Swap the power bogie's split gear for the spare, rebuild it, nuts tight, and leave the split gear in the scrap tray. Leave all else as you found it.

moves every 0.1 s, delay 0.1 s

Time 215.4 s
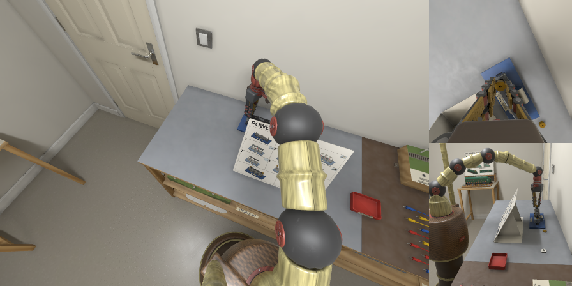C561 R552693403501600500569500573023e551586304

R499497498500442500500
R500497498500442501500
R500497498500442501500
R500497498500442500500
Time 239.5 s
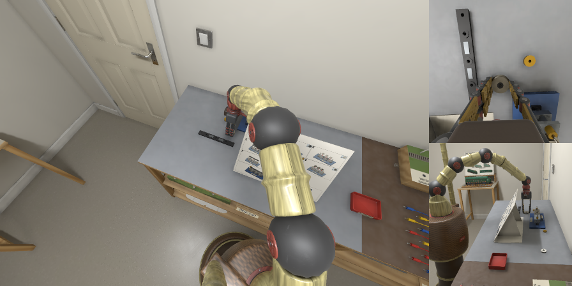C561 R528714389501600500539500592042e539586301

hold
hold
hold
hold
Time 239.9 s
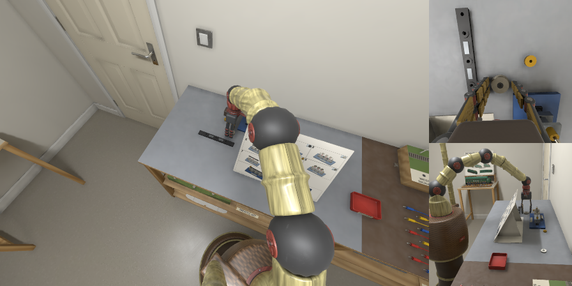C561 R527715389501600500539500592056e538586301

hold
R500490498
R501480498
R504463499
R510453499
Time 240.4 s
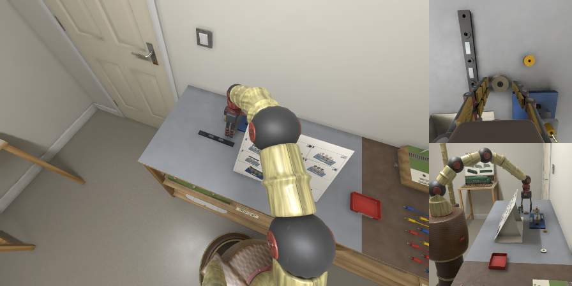C561 R528711389501600500539500592059e539584300

R522449502
R534456502
R545469503
R552480504
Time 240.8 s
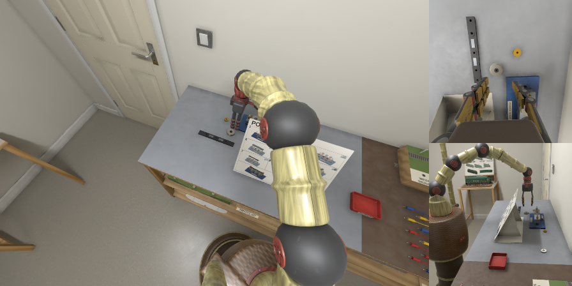C561 R536693390501600500539500592059e544575296

R556491504
R556496504500500500500
R553499503
R547500503
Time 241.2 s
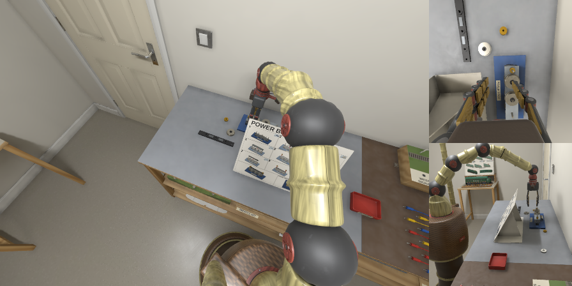C561 R556688392500600500539500592059e554574296

R535502502
R522503500
R510501499
hold
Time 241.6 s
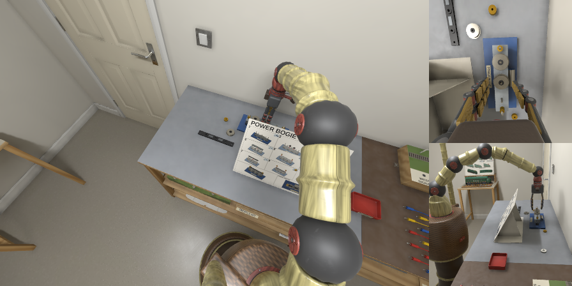C561 R573690394500600499539501592059e561577297

hold
hold
R500506498
R500513498
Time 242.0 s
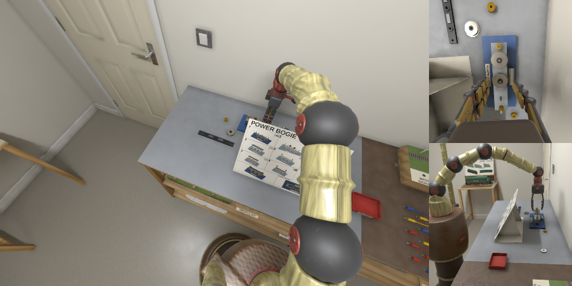C561 R574690394500600500539500592059e562577298

R500517498
R500514499501500500476
R500508499
R500503498
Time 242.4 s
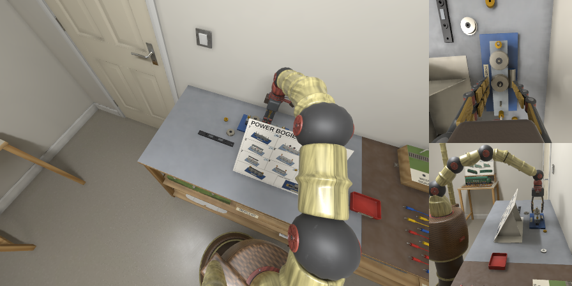C561 R574697394500600500539500592059e562580299

Re500506508
hold
hold
R500499498500500500490
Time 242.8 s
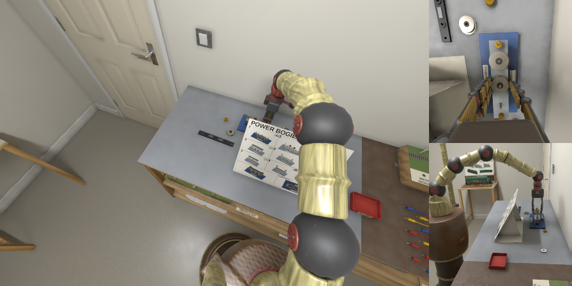C561 R574698394500600500539500592043e562580300

hold
hold
hold
hold
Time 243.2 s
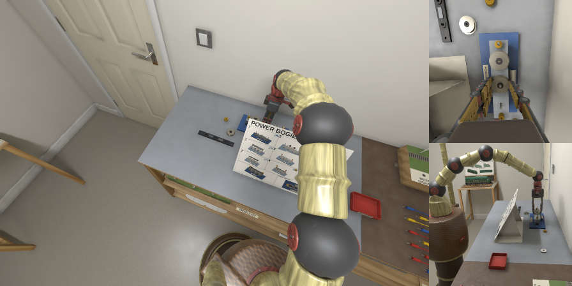C561 R574698394500600500539500592042e562580300

hold
R500485499
R498472499
R490464499
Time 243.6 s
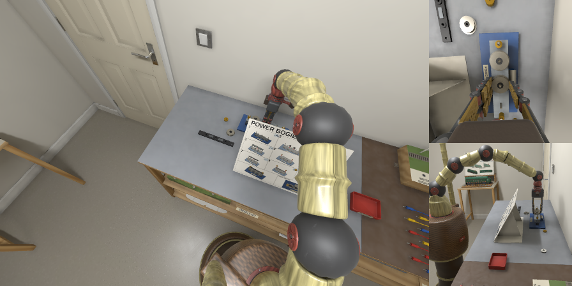C561 R574698394500600500539500592042e562580299

R479467499
R465478500
R455491501
R451503500
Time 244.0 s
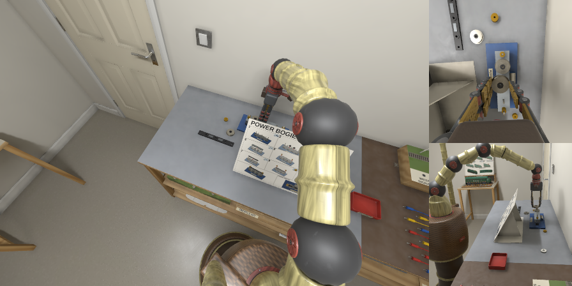C561 R566685394500600501539499592042e557574296

R451507500
R451509499
R452510500
R452512500
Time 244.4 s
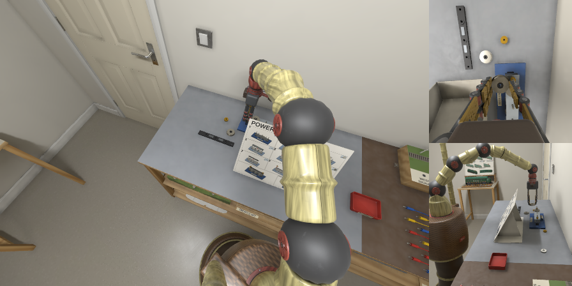C561 R548687394501600500539500592042e548575297

R453514500
R455519499
R458523499
R464529499
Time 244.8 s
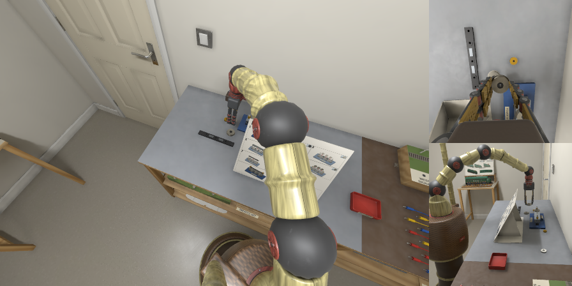C561 R526695395501600500539500592042e538580299

R470533499
R481533499
R491527499
R498517498
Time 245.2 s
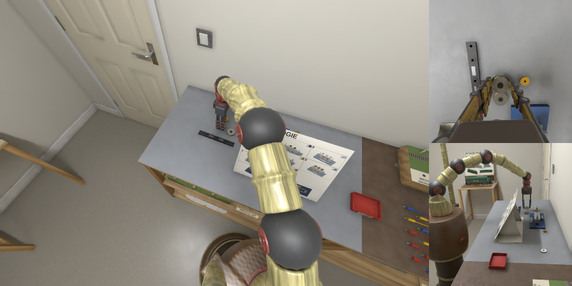C561 R514709395501600500539500592042e532589303

R500508497500500500515
R500501498
R500499499500500500517
R500499499
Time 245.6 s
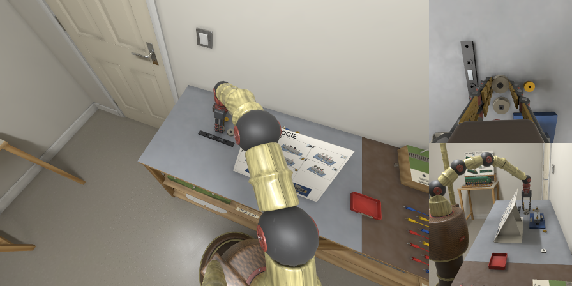C561 R513715395501600500539500592042e531593304

hold
hold
hold
hold
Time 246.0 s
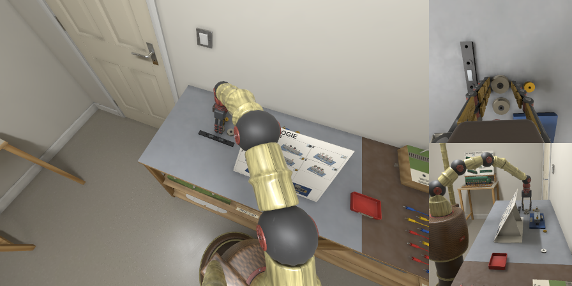C561 R513715395501600500539500592052e531593305

hold
hold
R500490498
R502480498
R510466499
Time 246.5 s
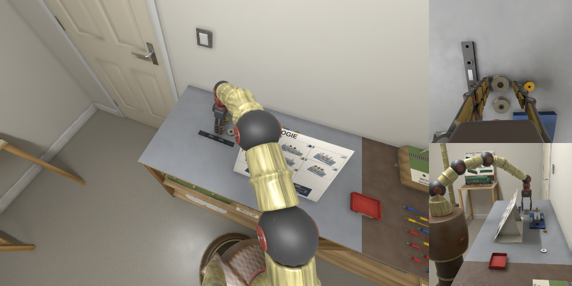C561 R513713395501600500539500592059e531592304

R521458500
R533458502
R543465502500500500500
R549473503
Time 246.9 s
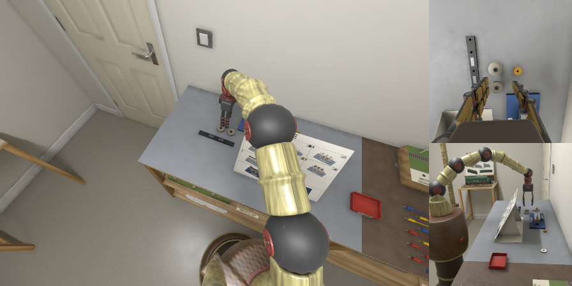C561 R523698396500600500539500592059e536584301

R551476503
R551479503
R552482503
R550489502
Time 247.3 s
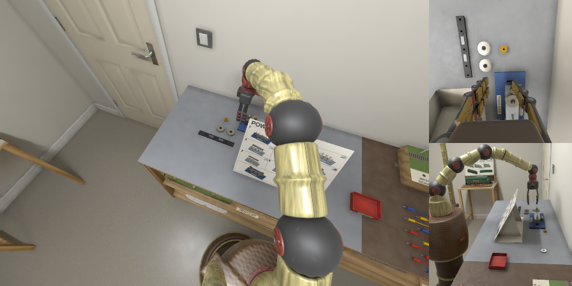C561 R544689398500600500539500592059e546579300

R545495502
R530503501
R516508500
R505506499
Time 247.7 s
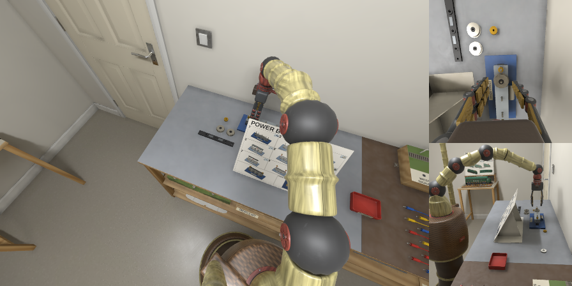C561 R560689399500600500539500592059e554580301

R501501498
hold
hold
R500505498
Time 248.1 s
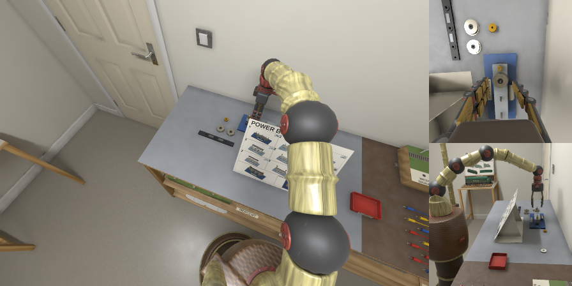C561 R561690399501600500539500592059e556581301

R500513499
R499517499
R499514499501500500476
R500508498
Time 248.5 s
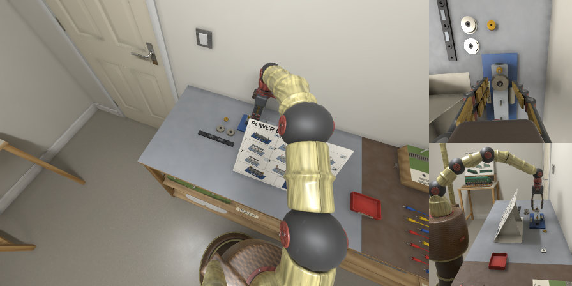C561 R561696400501600500539500592059e555583302

R500503497
hold
R500499498
R500499499500500500484
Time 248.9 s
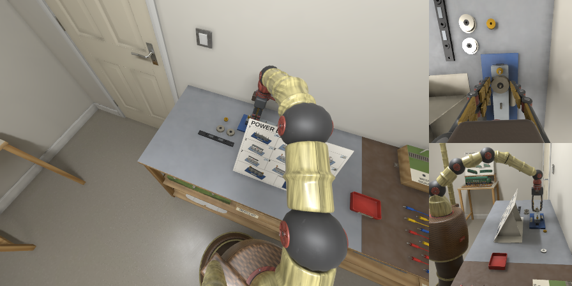C561 R561698399501600500539499592045e555584303

hold
hold
hold
R500499498
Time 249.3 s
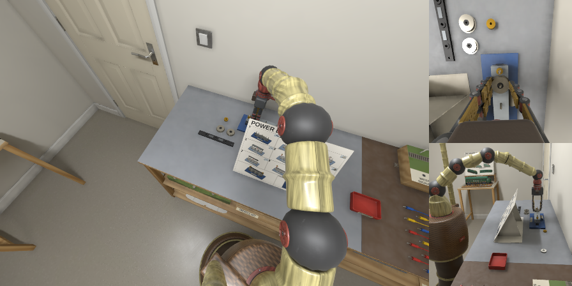C561 R561698400501600500539500592042e555585303

hold
hold
hold
R500486498
R499472498
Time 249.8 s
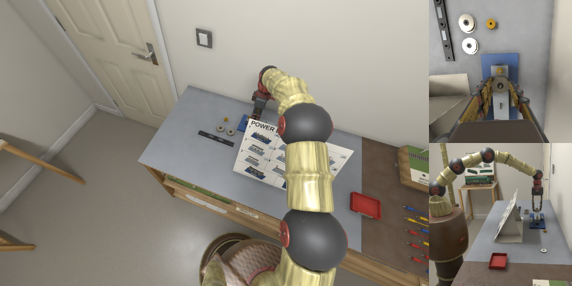C561 R561698400501600500539500592042e555584303

R494460499
R486460499
R471473499
R458489500
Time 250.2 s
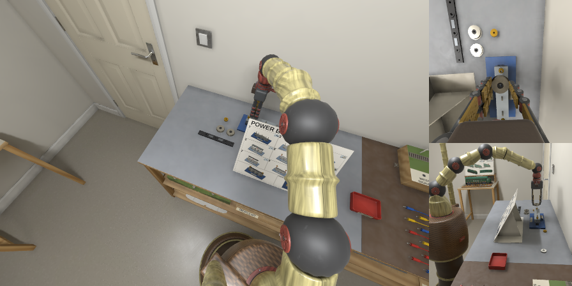C561 R556684400501600501539499592042e554578300

R451505500
R452513501
R454517500
R455519499
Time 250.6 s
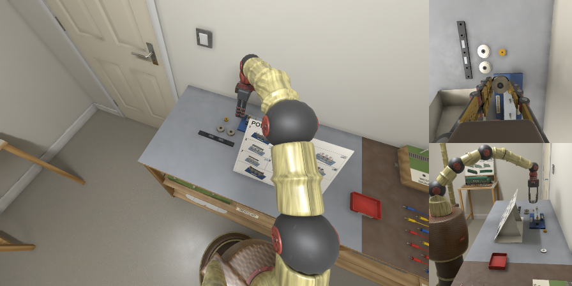C561 R539686400501600500539500592042e545580300

R455520499
R454520500
R455521500
R456523500
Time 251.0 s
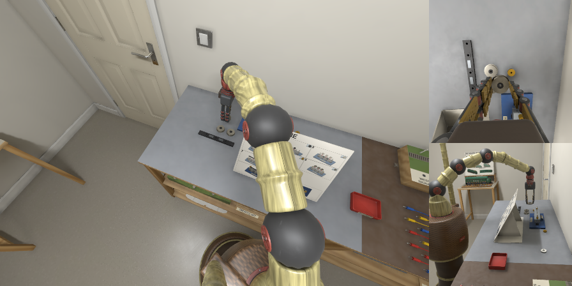C561 R520695401501600500539500592042e535586303

R458525499
R462527499
R473526499
R483524499
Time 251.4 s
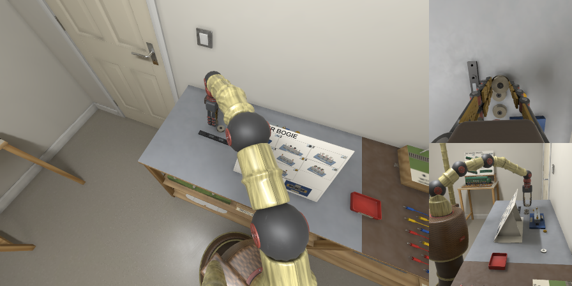C561 R501708401501600500539500592042e526596306

R493515499
R498507498500500501515
R501501498
R501500497500500500517
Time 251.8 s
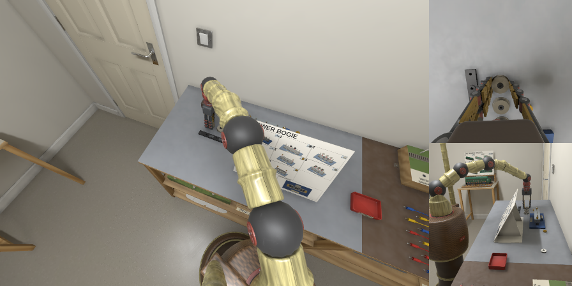C561 R498714401500600500539500592042e524602307

R500499498
hold
hold
hold
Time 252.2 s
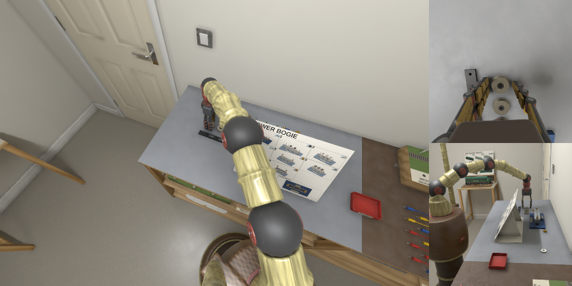C561 R498715401500600500539500592059e524603307

hold
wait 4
R501489497
R503481497500500500471
R514473499
